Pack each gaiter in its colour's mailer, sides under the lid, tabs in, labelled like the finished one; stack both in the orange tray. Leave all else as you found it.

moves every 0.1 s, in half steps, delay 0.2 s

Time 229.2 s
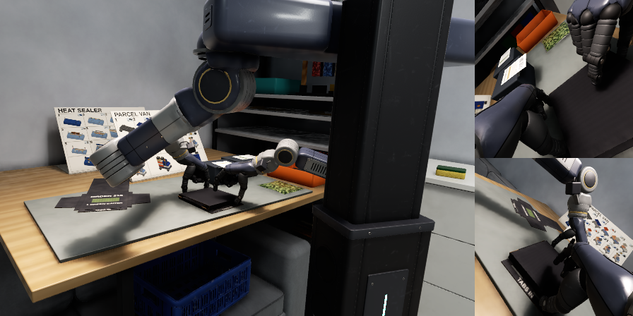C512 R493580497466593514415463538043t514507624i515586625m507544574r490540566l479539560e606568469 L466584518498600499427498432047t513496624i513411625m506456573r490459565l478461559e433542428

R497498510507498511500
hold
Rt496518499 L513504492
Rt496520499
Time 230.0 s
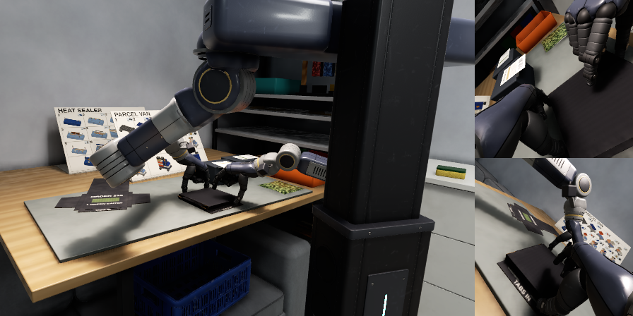C512 R492579497460590517417456536047t517503624i515586625m507544574r490540566l479539560e608569465 L466584518499600499426499433047t511496624i512411625m506456573r490459565l478461559e433542428

Rt498513500 L509504493500504500500
Rt500498501
R502506498499500496500t501497501i500497500
R502510498494500485500t501497500i500496500m499500501
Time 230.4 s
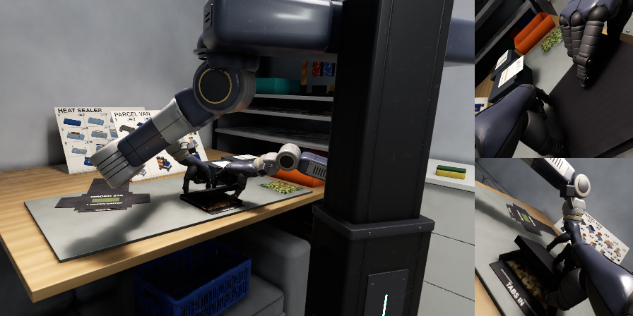C512 R492579498459589518418455535032t513519624i515587625m507544574r490540566l479539560e608569466 L468585517499600499425499434048t513496625i514410625m506456573r490459565l478461559e433542428

R501512496491500479500t502508499i501493500m499500500r500500499
R503514494489500476500t501514498i501488500m500500497r500500497l500500498
R507516493491500479500t499510499i501492500
R509514491492500483500t498505500i502491501m501500497l500500498
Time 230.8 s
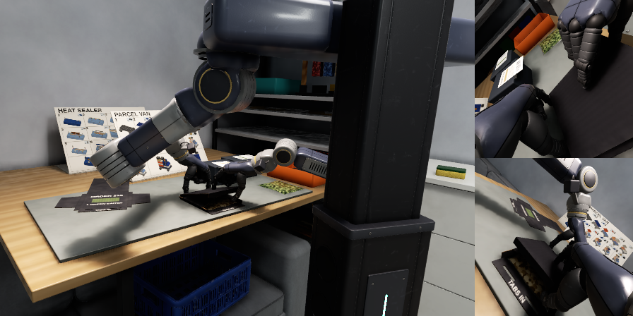C512 R492580498470594513413467537034t516517624i514588625m506544574r490540565l479539559e604567473 L468585517499600499425499434048t514496625i514410625m506456573r490459565l478461559e433542428

R510516489494500487500t497502500m500500498r500501499l501500498
R510514487495500489500t499505500i502487501r500501499
R512512486495498489500t499508499i502485501
R512510486494498487500t500509499i502483501m500500499r499500499
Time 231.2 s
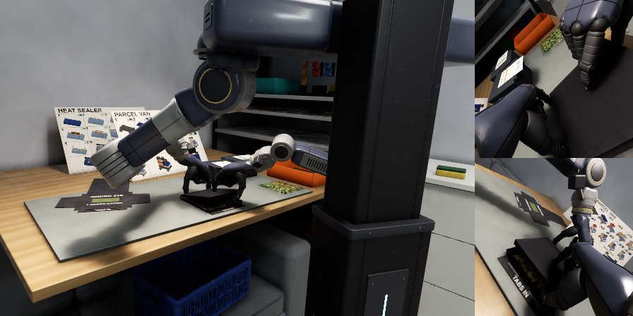C512 R494581496475596511412473539036t516517624i513592625m506544570r490541563l479540557e603567474 L468585517499600499425499434048t514497625i514410625m506456573r490459565l478461559e433542428

R510510489494498487500t500510498i503482500 L502502498
Rt499511498i503480500m500500499r500500499l500500499 Lt500501500i500499500m500500501r500500501
R505510495497500492500
Rt499512498i503479500m500500499r500501499
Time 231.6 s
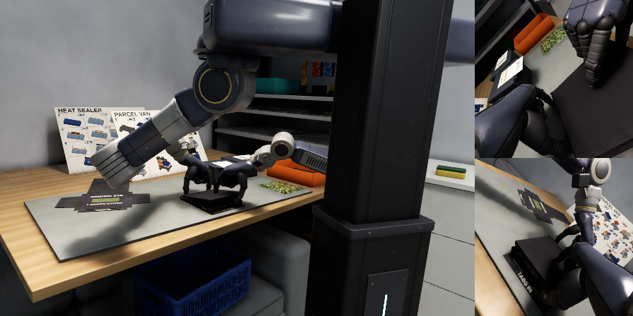C512 R495581495479597510411477539034t517519624i513592624m506544569r490541562l479540556e602566476 L468585517499600499425499434049t515497625i515410625m506456574r490459565l478461559e433542427

Rt499513498i503477500l500501499
R505512497495498493500 Li501499500
Rt500514497i504475499m500500499r500500499
Rt500515497i504474499l500500499 Li501498500
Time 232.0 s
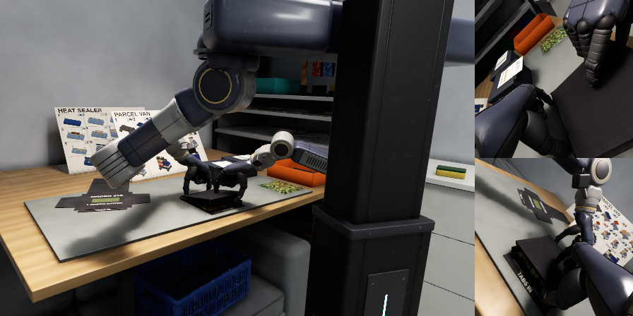C512 R495580495479597510411477539032t516521624i512592624m506544568r490542561l478540555e602566476 L468585517499600499425499434049t515497625i514409625m506456574r490459566l478461559e433542428

R505512497495498489500t500513497i504475499m500500499r500500499
R506512501492498485500t499502500i503484501m500500502r500500501l500500501
R506510503490500483500t498488501i502495501m500500505r500499504l501499504
R506512501494500485500t497481501i502500501m500500506r500499505l500500503
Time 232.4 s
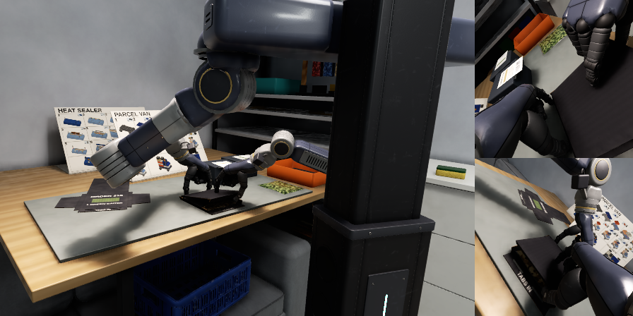C512 R495580495481598508410479539031t518521624i513591624m506544568r490541560l478540554e601565478 L468585517499600499425499434050t515497625i515409626m506456574r490459566l478461559e433542428

Ri502498501r500499505l500500503
R506506497t498486499i502503501m500500502r500500502l500500502
R508504497t498489499i501504500r500500501
R509506495498498498500t499493499i501506500
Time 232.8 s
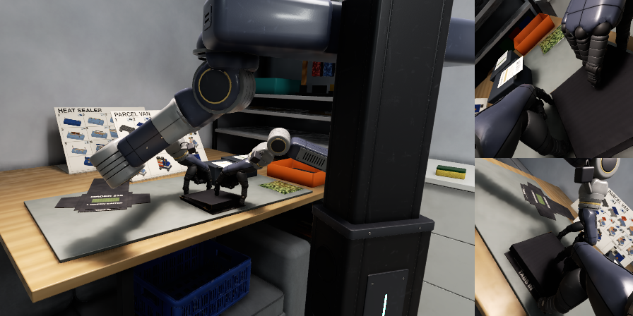C512 R496581495487599506409486539051t515501624i515591626m506544574r490540566l478540558e600564481 L468585517499600499425499434050t515497625i515408626m506456574r490459566l478461559e433542428

R509508495499500496500t500497500i500507499
R506510497499500496500t501500500i500506499
R505508497498500498500t501501501i500505500
R504508499498500498500 Li500500499
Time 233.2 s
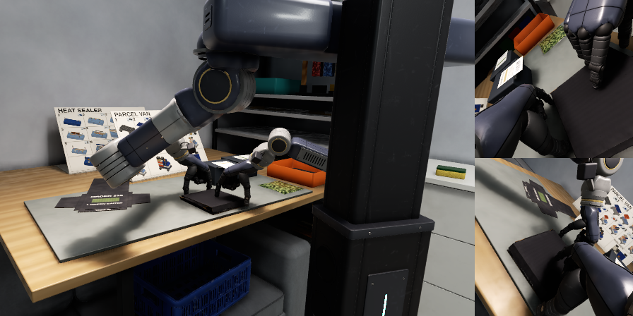C512 R497582494489599505409488539062t515494624i516599625m506544574r490540566l478540559e600564480 L468585517499600499425499434050t515497625i515408626m506456574r490459566l478461559e433542427

R504508499i500501500
R502506498i500499500
R502506498498500498500
Ri500497501
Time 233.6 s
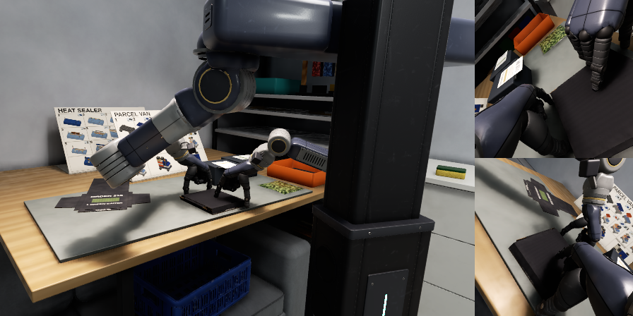C512 R498583494490599504409489539063t515495625i515602625m506544574r490540566l478540559e600564480 L468585517499600499425499434050t515497625i515409625m506456574r490459566l478461559e433542428

R502506498500500498500i500496501 Li500500501
hold
Ri500495501
R502506498498502498500i500495501
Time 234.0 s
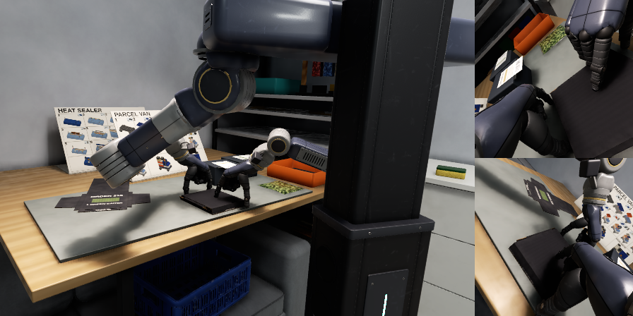C512 R498583494490599504409489539062t515495625i515601625m506544574r490540566l478540559e600564481 L468585517499600499425499434050t515497625i515409625m506456574r490459566l478461559e433542428

R498506498498510498500
R496506497500514498500i500494502
R492506501500516498500
R491506505498514498500i500495501
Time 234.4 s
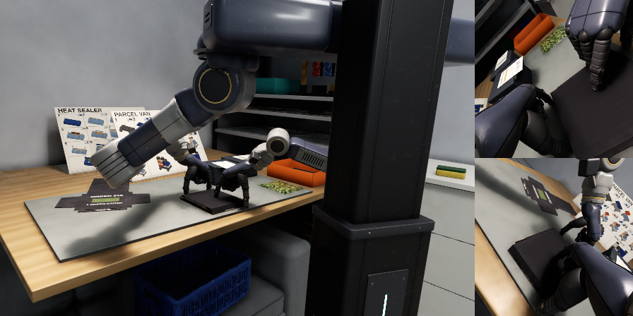C512 R497583494490599505411489544061t515495625i515599625m506544574r490540566l478540559e598564480 L468585517499600499425499434050t515497625i515409626m506456574r490459566l478461559e433542428

R493508509499508496500 Li501500500
R494510511
R495512509500502498500i499500500
R497512510i499502499 Li501501500
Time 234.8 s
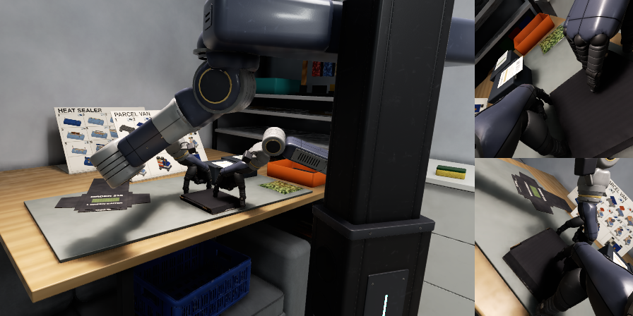C512 R494582495491599505414489549059t515495625i516594626m506544574r490540566l478540559e595563482 L468585517499600499425499434050t514497625i515408625m506456574r490459566l478461559e433542428

R499512508i499503499
R499512508i499503499 Lt501500500
R497510508i499503499
R497510506
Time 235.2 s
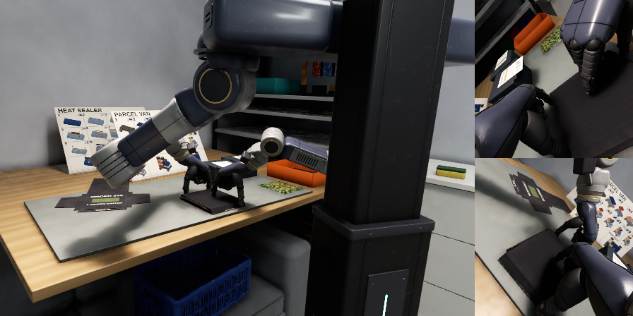C512 R493583496490599506414489550060t515494625i515596626m506544574r490540566l478540559e595563482 L468585517499600499425499434050t514497625i515409625m506456574r490459566l478461559e433542428

Ri499503499 Li502501500
R502510502t499504500
Ri500502500 Lt502501499
Rt498505500
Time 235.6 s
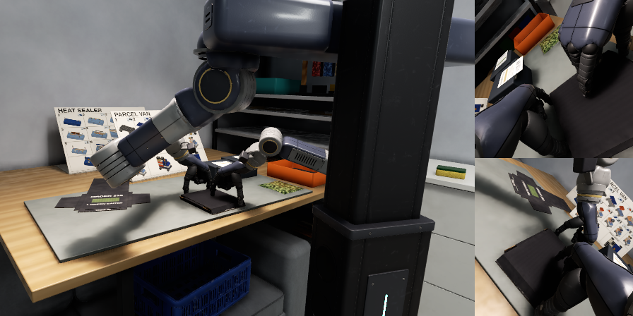C512 R493583497491599506414489550064t516492624i514599625m506544574r490540566l478540559e594563483 L468585517499600499425499434050t515498625i515409625m506456574r490459566l478461559e433542428

R502508502t498506501
R499508504 Lt501500500i501500501
R497508506500500500500t498507501i501499500
R497508508
Rt497509502i500500501 Lt501500501
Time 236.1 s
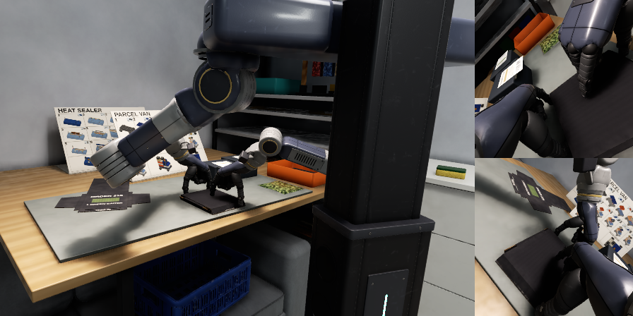C512 R493583497491599506414489550064t516492623i514599625m506544574r490540566l478540559e594563483 L468585517499600499425499434050t515498624i515409625m506456574r490459566l478461559e433542428

Ri500500501
R499510506t497510502
Ri500501500
Rt499511502i501497501 Li502501500
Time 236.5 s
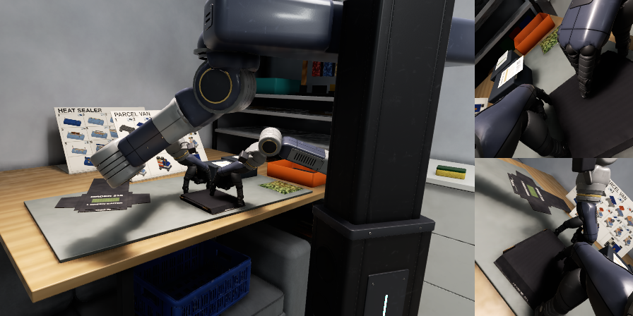C512 R492583498490599506414489550065t516491623i515598626m506544574r490540566l478540559e594563483 L468585517499600499425499434050t515498625i515409626m506456574r490459566l478461559e433542428

Rt499512502i501494501m500500497r500500498l501500498
R499508504r500500497
R499508504502500500500i500495501m500500497l500500498
Rm500500498r500501498l500500498 Lt502499500
Rm500500498r500501498 Li502500500
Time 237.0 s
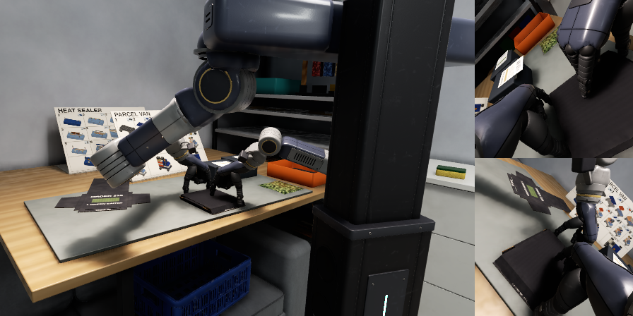C512 R492583498490599506414488550065t517490623i515597626m506544571r490540564l479540557e594563483 L468585517499600499425499434050t515498625i515409626m506456574r490459566l478461559e433542428

hold
Rr500500498
Rm500500499l500500499
Li502501500
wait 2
R501506504
hold
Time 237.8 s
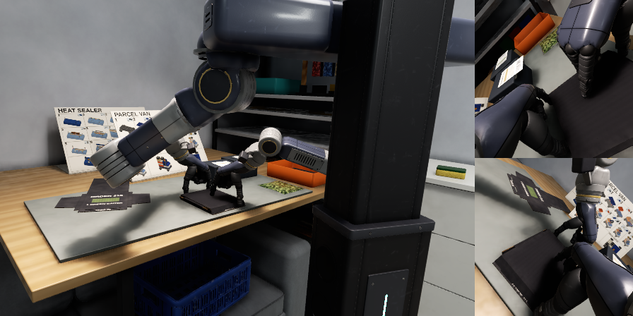C512 R492583498490599506414488550065t517490623i515596626m506544568r490541561l478540555e594563483 L468585517499600499425498434050t515497625i515409625m506456574r490459566l478461559e433542428

Lt502500499
hold
R502504502
Lt501500500
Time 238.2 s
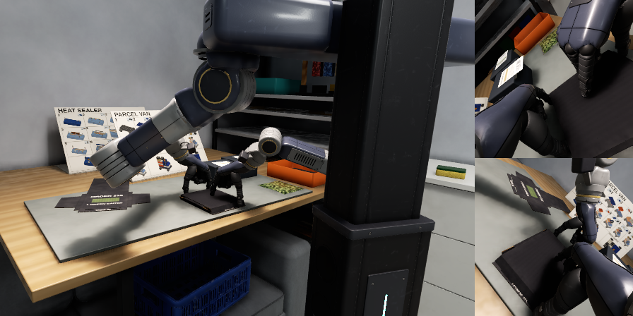C512 R492583498490599506414488550064t517491623i515596627m506544568r490541561l478540555e594563483 L467585517499600499425498434050t515497624i515409625m506456574r490459566l478461559e433542428

hold
hold
hold
Lt501500501
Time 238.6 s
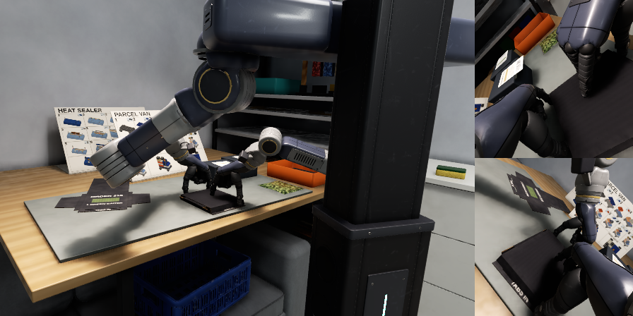C512 R492582498490599506414488550063t517492624i515596627m506544568r490541561l478540555e594563483 L467585517499600499425499434050t515498624i515409625m506456574r490459566l478461559e433542428

R500506502500502500500
hold
R502506502500500500500
R501506504m500500499 Li501500501
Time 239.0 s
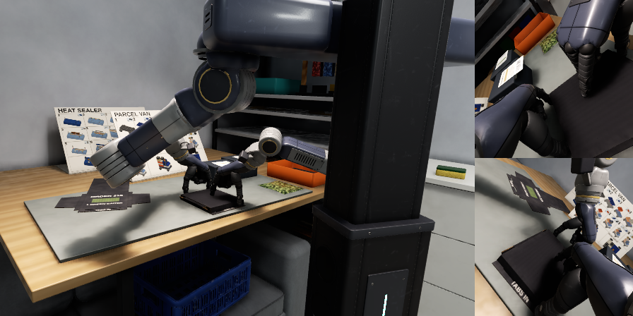C512 R492582498489599507414487550062t516492624i515596627m506544568r490541561l478540555e594563483 L468585517499600499425499434050t515498624i515409625m506456574r490459566l478461559e433542428

R499506506
hold
R499506506
hold
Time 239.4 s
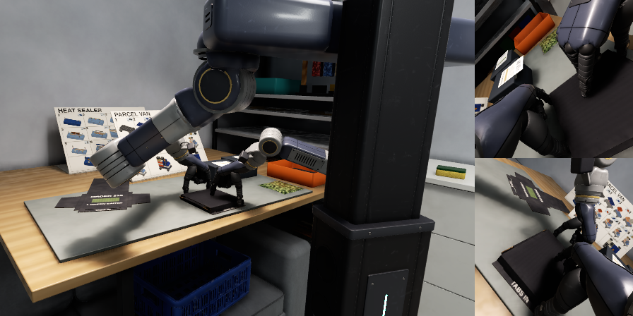C512 R492582498489599506414487550062t516492624i515595627m506544568r490541561l478540555e594563483 L468585517499600499425499434050t515498625i515408626m506456574r490459566l478461559e433542428

Rt499513502i500495501m500500499r499501498l500501499
Rt499514502i500494501m500501498l500501498
Rt499516502i500492501m500501497r500501498 Li502501500
hold
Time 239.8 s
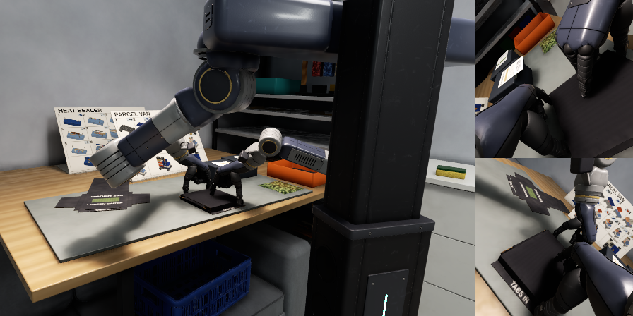C512 R492582498489599507414487550062t516492624i515595627m506544567r490541560l478540554e594563483 L467585517499600499425499434050t515498625i515408626m506456574r490459566l478461559e433542428

Rt499517502i500491501m500500498r500501498l500501498
R499508504t499516502i500492501 Li502501500
R499510504499500496500t499514502i500494501m500500499r500501498 Lt502499499
R502512502497500492500t499513502i500496501
R502514502495502491500t499512502 Li502501500
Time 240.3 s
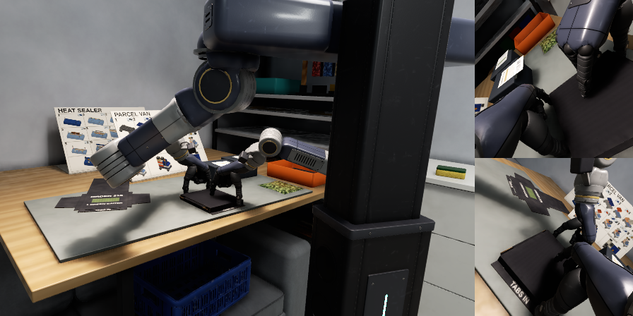C512 R492582498488599507414487549062t516493624i515594627m506545564r490543557l478542551e594563483 L467585517499600499425499434050t515498624i515409625m506456574r490459566l478461559e433542428

Ri501496501 Lt502500500
R502514502497500494500t499514502i500493501
R504514501i500492501
R504510499501502496500t499513502i500493501m500500499e499494510
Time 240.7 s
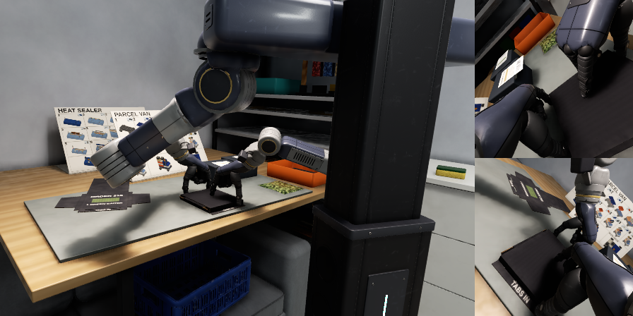C512 R492582498490599506414488550061t516494624i515596627m506545563r490543556l478542551e594562483 L467585517499600499425499434050t515498624i515409625m506456574r490459566l478461559e433542428

R506508497500502498500t499511502m500501500
R509504495500500500500t499506501i500497501m500499504r500499502l501498502 Lt503500501
R509498493502500502500t499500500i500501500m500498508r500498507l501498506
R509492493t499496499i500504499m500499507r500498509l501498507
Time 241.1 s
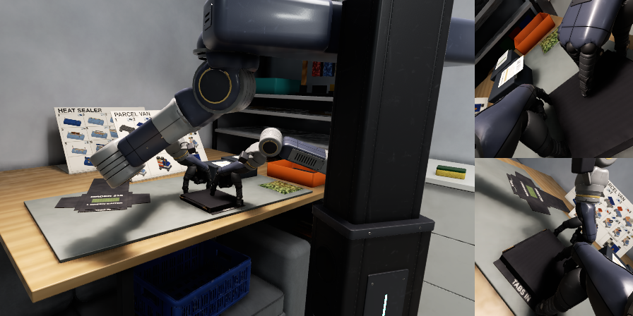C512 R493582497489599507414487550059t516497625i514597626m506545564r490543557l478541552e595563482 L467585517499600499425499434050t516498624i515409625m506456574r490459566l478461559e433542428

R507486495502500502500i501504499m500500506 Li501500500
R505482495m500500504r500499503l500500503 Lt499500500
R505486495t500499500m500500503r500500501 Lt498500500
Rl500500501
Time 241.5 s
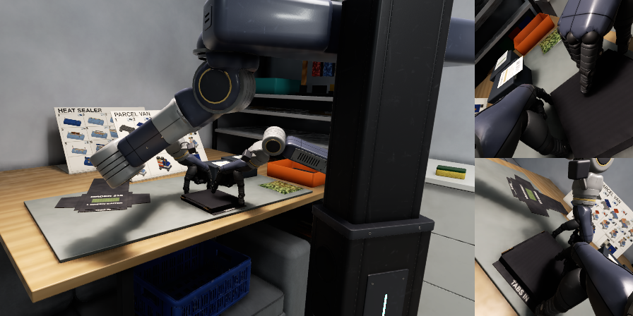C512 R494580497487599508415485550063t515493624i515599626m506543573r490540565l479539559e596563482 L468585517499600499425499434050t517498625i516409625m506456574r490459566l478461559e433542427

Li500500501
Lt499500500
Li499500501
R502492500 L498500500i499499500
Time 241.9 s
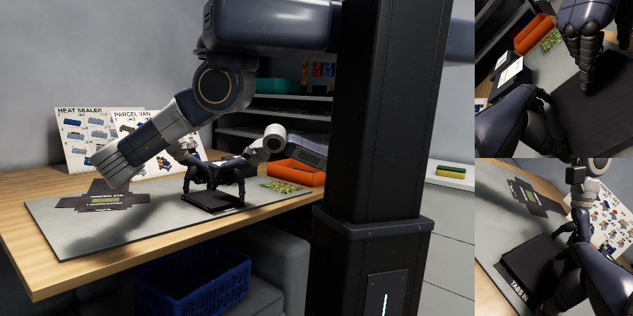C512 R494579496488599508415485550063t515493624i515599626m506543574r490540566l479539559e596563482 L468585517499600499425499434050t516498625i516409626m506456574r490459566l478461559e433542427

R502472500 L492498501500498502500
R504460501 L487494504
R503456505 L487484506500498500500
R504462513502502502500t500508500i500496499 L489474507
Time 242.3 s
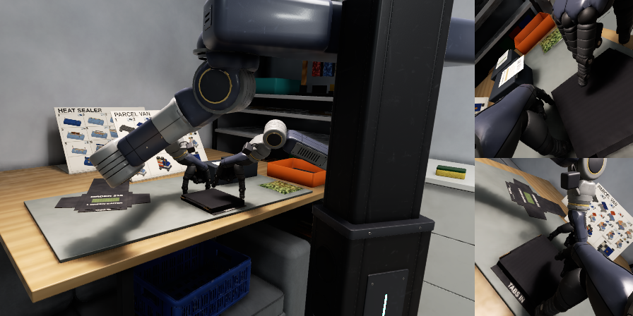C512 R494573497487599508415485550063t515493624i515599626m506544574r490540566l479539559e594561485 L466584518499600499425498433050t515498625i515409626m506456574r490459566l478461559e433542428

R505474521505504505500t500513500i500491499 L487464504
R508484529509506509500t500512500i500491499e511496508 L482454496505500497500
R509488536512510514500t500511500i500489500e519504495 L474444482507500493500
R511492540514514516500t500512500i500487500e521510483 L467436473507500493500
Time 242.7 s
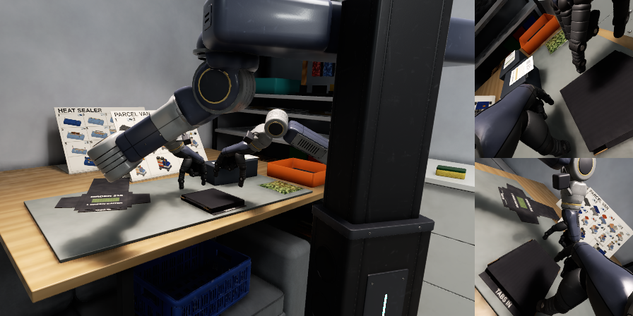C512 R494566502484598512417480552048t515504624i515591625m506544574r490540566l479539559e594560488 L462576518500600500426500433050t515498625i515408626m506456574r490459566l478461559e431539428

R510492546516516516500t500512500i500487500 L468434469507500493500
R511492554516514516500t500511500i500488500 L470438470507496493500e484482470
R510492556516514518500t500509500i500489500 L470446472505490493500e486484468
R510492556516514518500t500508500i500495500 L470452472505482495500e490488468
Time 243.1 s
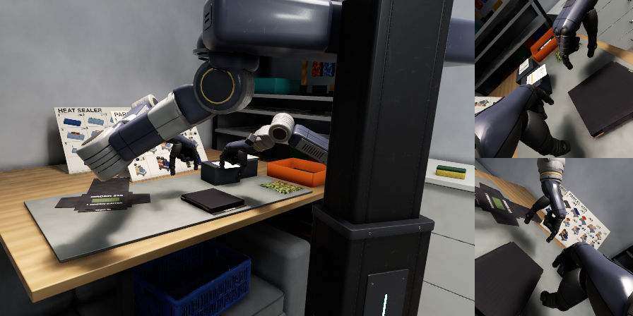C512 R496564513474593525426465557027t515518625i515576625m506544574r490540566l479539559e599563483 L455561513506600506427508432050t515498625i515408626m506456574r490459566l478461559e428536421

R511492554514514516500t500502500i500496500 L470456472505476497500e491490462
R511490554514516516500i499500500 L468456469502472498500
R511490554516516516500t500505499i500492499m500500499l500500499 L466456469502470498500
R510492556516514518500t500502500i500499500m500500501l501500500 L466456469502470498500
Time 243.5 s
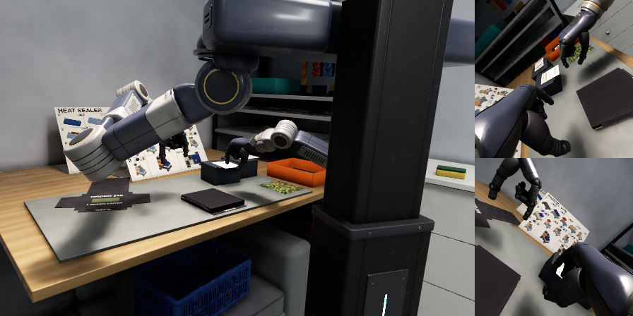C512 R497561526466586538438449560019t515523625i515570625m506543574r490540566l479539559e601565478 L448551507507599510440513421050t515498625i515408626m506456574r490459566l478461559e426534412

R510492556516514518500t501507499i501493499m500500499 L466454467504470499500
R508492556516516516500t500499500i500502500m500500501l500500501 L466454467504472499500
R509492554516514516500 L466454467502472498500
R508494544514512514500 L473464474502476498500e494476473
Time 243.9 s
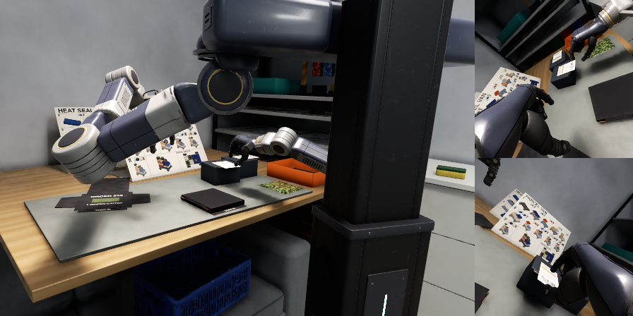C512 R498559539461576552452435559011t516528624i516565625m506543574r490540566l479539559e600568473 L440540500506599515459516410050t515498625i515408626m506456574r490459566l478461559e426533403

L490482486e496486487
R504500503 L501496496500498500500e496492501
hold
hold
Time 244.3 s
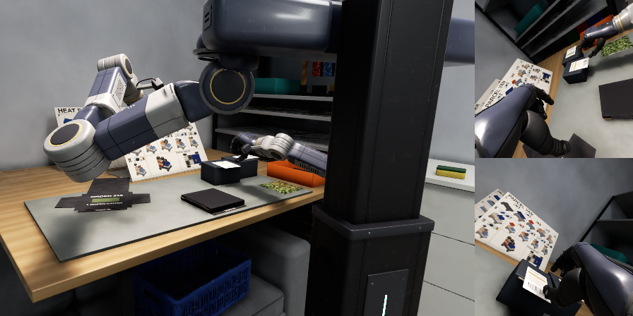C512 R499557545459570558459429558015t515525624i515568625m506543574r490540566l478539560e599568471 L436535496505598517470517406050t515498625i515408626m506456574r490459566l478461559e426531399

hold
R502518500
R500538502
R499544504e501502492
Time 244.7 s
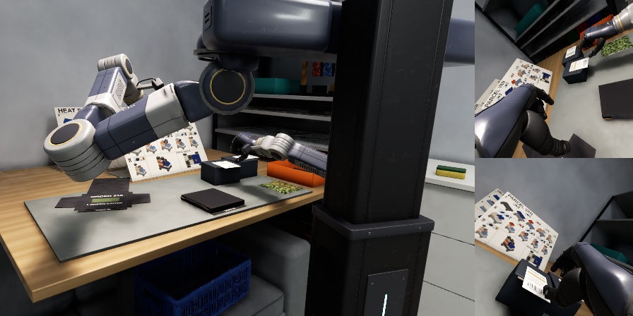C512 R499559545459570558459429558015t515525624i515568625m506543574r490540566l478539560e599569470 L436535497505599516470517406050t515498625i515408626m506456574r490459566l478461559e426531399

R499540506
R496530512
R490516515
R488504516
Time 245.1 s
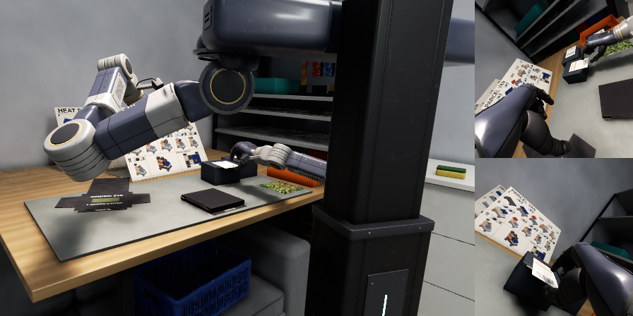C512 R498567547459571558459429558015t515525624i515568625m506543574r490540566l478539560e599569468 L436535496505599516469517406050t515498625i515408626m506456574r490459566l478461559e426531399

R490502515t500503500i500498500
R497500510m500500499l500500499
R502500500m499500500
Rt500504500i500497500
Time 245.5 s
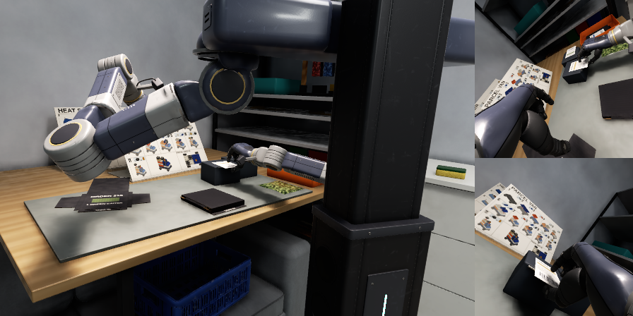C512 R495568551459571558459429558013t515527624i516567625m506543574r490540566l478539560e597568472 L436535497505599516470517406050t515498625i515408626m506456574r490459566l478461559e426531399

R505500495i500497500l501500500
Rt500504500i500497500
R505502497t500503500i500496500m501500500
R505502497t500503500
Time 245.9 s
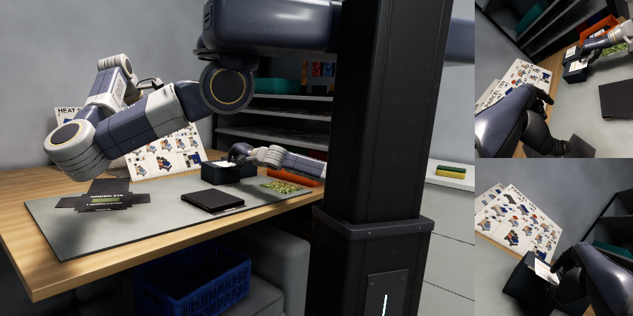C512 R496567550459570558459429558008t515531624i516564625m506543574r490540566l479539559e597568472 L436535496505599516469517406050t515498625i515408626m506456574r490459566l478461559e426531399

R505502495t500503500i500496500
Rt500503500i500496500
R505502497i500498500
Rt500506498i501494498m500500498r500500498l500500498
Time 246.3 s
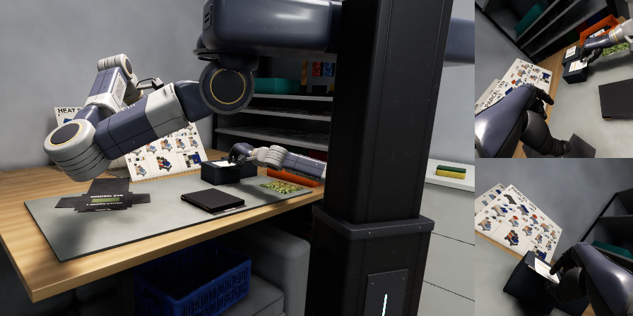C512 R496567549459570558459429558002t516534624i516559625m507543574r490540566l479539559e597568471 L436535497505599516469517406050t515498625i515408626m506456574r490459566l478461559e426531399

Rt499504500i500496500m499500500r500500501l500500501
Rr500500501l500500501
Ri499504501m500500501
Rt500500499i500499499
